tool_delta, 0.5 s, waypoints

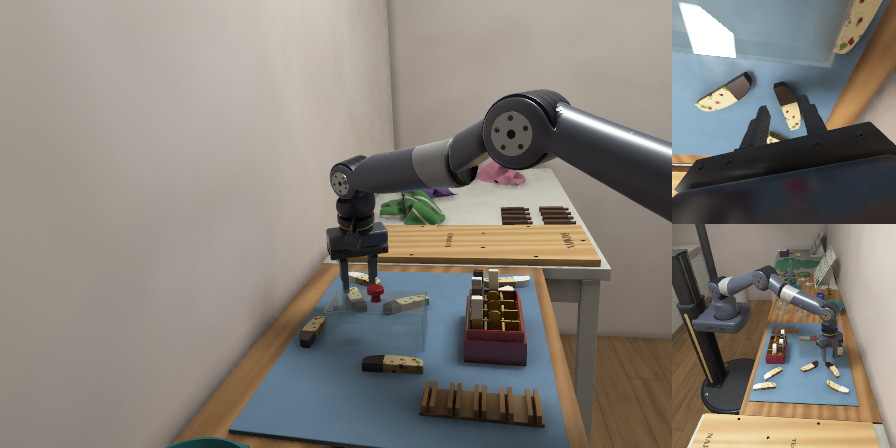R 13 400 962, -2 99 15, -99 0 -17, 42. Base. Camera 463, -2 27 96, 100 8 0

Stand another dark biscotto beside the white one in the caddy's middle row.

R504502540500501501500 B500500500
